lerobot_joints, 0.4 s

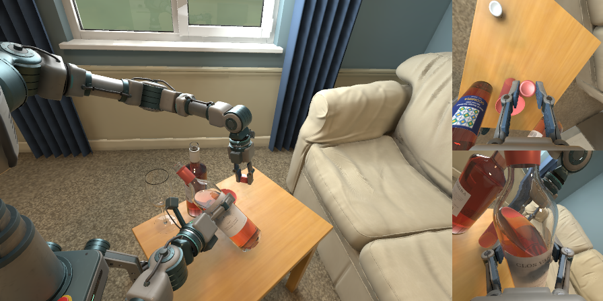R joints 62 35 -82 101 -51 -10 -127, 564 48 682, 55 83 -13, 57 -25 78, 72. L joints 77 32 -64 76 63 -82 95, 659 190 640, 17 -11 -98, 82 -53 20, 29. Torso joints 161. Camera 517 -371 1174, 10 80 -59, 99 -10 4
{"right_j1.pos": 62.1, "right_j2.pos": 35.2, "right_j3.pos": -81.5, "right_j4.pos": 101.1, "right_j5.pos": -50.9, "right_j6.pos": -10.1, "right_j7.pos": -127.5, "right_grip.pos": 75, "left_j1.pos": 76.7, "left_j2.pos": 31.5, "left_j3.pos": -63.9, "left_j4.pos": 76.0, "left_j5.pos": 63.2, "left_j6.pos": -81.9, "left_j7.pos": 95.3, "left_grip.pos": 31, "t1.pos": 161.0}

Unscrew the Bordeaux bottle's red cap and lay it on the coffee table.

{"right_j1.pos": 63.5, "right_j2.pos": 35.2, "right_j3.pos": -85.1, "right_j4.pos": 106.0, "right_j5.pos": -52.5, "right_j6.pos": -20.7, "right_j7.pos": -140.2, "right_grip.pos": 65, "left_j1.pos": 74.8, "left_j2.pos": 34.5, "left_j3.pos": -66.8, "left_j4.pos": 68.0, "left_j5.pos": 66.1, "left_j6.pos": -82.5, "left_j7.pos": 75.3, "left_grip.pos": 0, "t1.pos": 162.0}
